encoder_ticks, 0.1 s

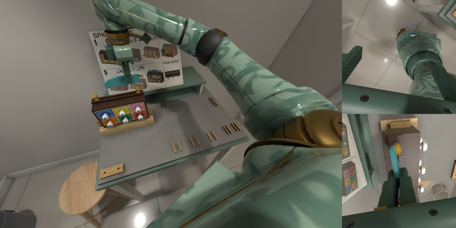R joints 105 27 -74 78 141 -134 21, 571 -155 1066, 1 6 -100, -98 18 0, 5. L joints 143 71 -101 139 164 -124 112, 307 275 1086, 0 0 -100, 0 -100 0, 110. Torso joints 272. Base. Head -37 49. Camera 156 -47 1304, 53 -40 -75, -61 -80 0
3242,2360,1207,2932,3653,528,2287,5,3671,2858,904,3625,3919,643,3322,110,272,0,0,2048,1624,2600

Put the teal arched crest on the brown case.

3223,2306,1206,2884,3588,578,2320,0,3671,2857,905,3624,3919,644,3322,110,272,0,0,2048,1626,2600
